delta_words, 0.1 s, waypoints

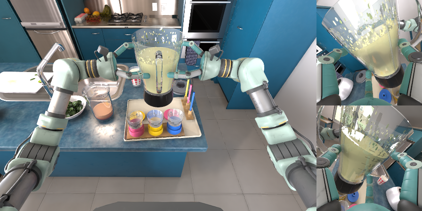R 57 257 486, -98 0 22, 22 0 98, 114, tips 0 -77 145, 48 41 146, -46 28 147. L -55 260 486, 97 1 22, 22 0 -97, 114, tips 0 78 146, 43 -42 146, -47 -29 147. Base. Head 0 43. Camera 643, 0 69 73, 100 0 0

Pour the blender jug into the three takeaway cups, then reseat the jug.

R left 62 down 22 near 53 tipnear 7 close 15t500509502i503488502m502497500 L left 30 down 18 near 53 tipnear 6 cw 1 close 14t500489503i507513501m504504500 B500501500 E502500
